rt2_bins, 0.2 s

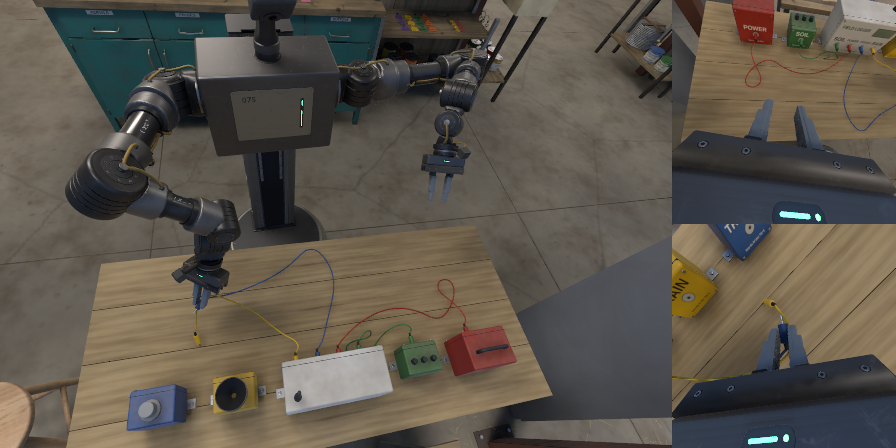R 523 -272 100, 43 -34 -84, -62 -79 0, 13. L 408 435 271, 68 -18 -71, -25 -97 0, 31. Camera 872 -90 1020, -48 23 -85, 25 96 12

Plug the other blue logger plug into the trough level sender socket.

0 130 89 124 128 128 159 254 128 128 128 128 128 128 183
